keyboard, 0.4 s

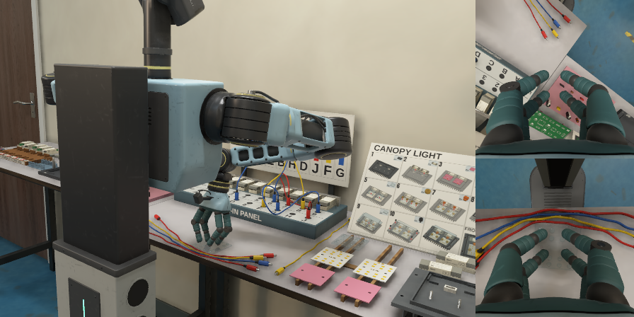R -62 477 1119, -14 97 -20, -81 0 59, 20, tips 19 -18 131, 19 18 131, -19 18 131, -19 -18 131. L -283 269 1452, 0 98 -21, -100 0 1, 16, tips 19 16 131, 19 -16 131, -19 -16 131, -19 16 131. Base. Camera 504, 1 22 98, 100 -3 0

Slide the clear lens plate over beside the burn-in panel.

R> d11 f1 w15 L> x1
